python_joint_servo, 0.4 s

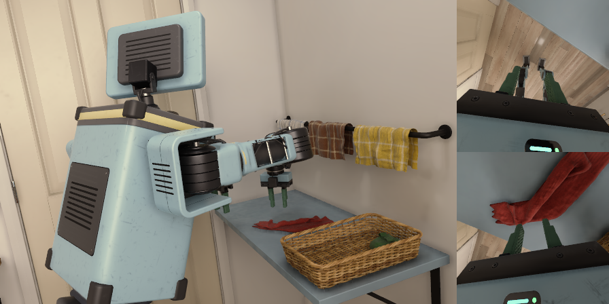R joints 111 7 -102 66 -86 78 38, 567 -23 897, -1 0 -100, 35 -94 0, 38. L joints 124 21 -107 123 -88 73 -87, 346 49 942, 1 0 -100, -12 -99 0, 49. Torso joints 444. Base. Camera -435 -911 1352, 65 74 -17, 73 -67 -13
right.servo_j([1.939, 0.123, -1.784, 1.147, -1.494, 1.370, 0.663])
right.gripper.move(0.038)
left.servo_j([2.170, 0.366, -1.871, 2.152, -1.535, 1.278, -1.513])
left.gripper.move(0.049)
torso.move(0.444)
base.move(0.000, 0.000, 0.000)

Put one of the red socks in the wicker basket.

right.servo_j([1.863, -0.048, -1.800, 0.974, -1.518, 1.334, 0.778])
right.gripper.move(0.035)
